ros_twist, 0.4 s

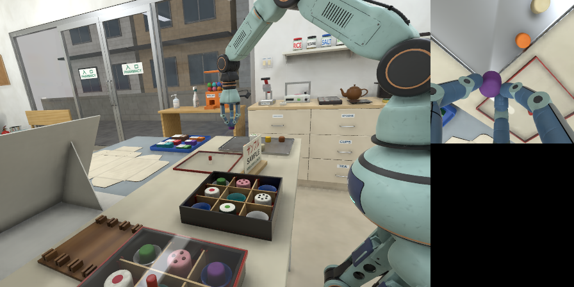R 509 -265 131, 0 0 -100, -24 97 0, 15, tips 0 -35 146, 5 2 147, -6 2 147. Base. Camera 196 653 320, 38 -88 -27, -92 -38 -7

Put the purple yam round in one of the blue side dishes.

twist: {linear: {x: -0.101, y: 0.186, z: 0.054}, angular: {x: 0.00, y: 0.00, z: -0.52}}
gripper: {position: 0.014}
thumb: {thumb_x: 0.000, thumb_y: 0.000, thumb_z: 0.000}
index: {index_x: 0.000, index_y: 0.000, index_z: 0.000}
middle: {middle_x: 0.000, middle_y: 0.000, middle_z: 0.000}
cmd_vel: {linear: {x: 0.000, y: 0.000}, angular: {z: 0.000}}
